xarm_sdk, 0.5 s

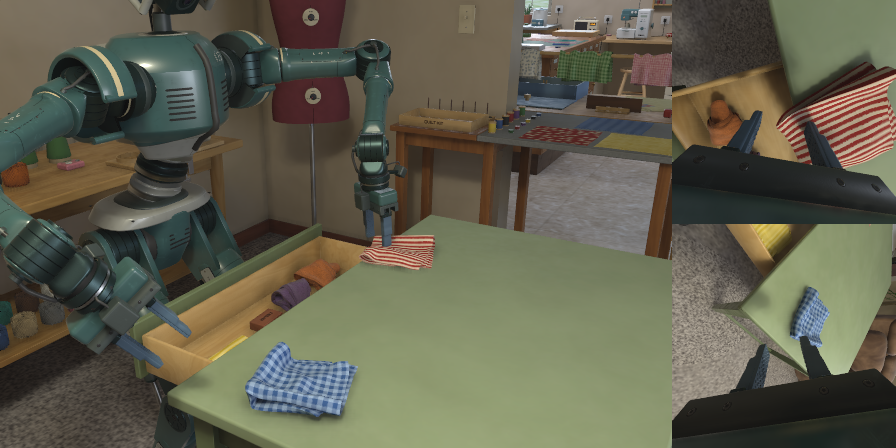R 502 -480 911, 30 55 -78, 35 69 63, 43. L 433 210 816, 4 7 -100, 89 -46 1, 60. Base. Camera 1108 -981 1362, -52 78 -35, 84 55 -2
right.set_servo_cartesian([502.0, -479.7, 911.1, 141.0, 0.9, 152.2])
right.set_gripper_position(336)
left.set_servo_cartesian([433.1, 210.2, 815.7, 179.6, -4.5, 62.4])
left.set_gripper_position(461)
base.move(0.0, 0.0, 0.0)

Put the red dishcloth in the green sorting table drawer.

right.set_servo_cartesian([502.1, -479.6, 911.4, 141.1, 0.9, 152.2])
left.set_servo_cartesian([430.5, 209.2, 823.6, 175.2, -3.8, 63.3])
left.set_gripper_position(459)
base.move(-0.1, 0.0, 0.0)
